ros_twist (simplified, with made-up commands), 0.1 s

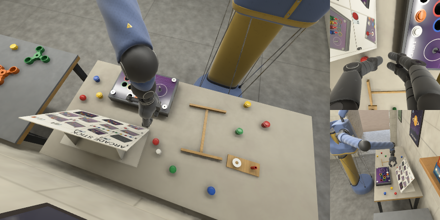R 772 -344 118, -1 -1 -100, -100 -9 1, 11, tips 0 -17 176, 15 17 177, -15 16 178. Base. Camera 971 -183 765, -36 -17 -92, -40 92 -1

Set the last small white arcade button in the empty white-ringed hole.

twist: {linear: {x: -0.001, y: -0.006, z: 0.001}, angular: {x: 0.00, y: 0.00, z: 0.00}}
gripper: {position: 0.012}
thumb: {thumb_x: 0.000, thumb_y: 0.000, thumb_z: 0.000}
index: {index_x: 0.000, index_y: 0.010, index_z: 0.001}
middle: {middle_x: 0.000, middle_y: 0.013, middle_z: 0.000}
cmd_vel: {linear: {x: 0.000, y: 0.000}, angular: {z: -0.01}}
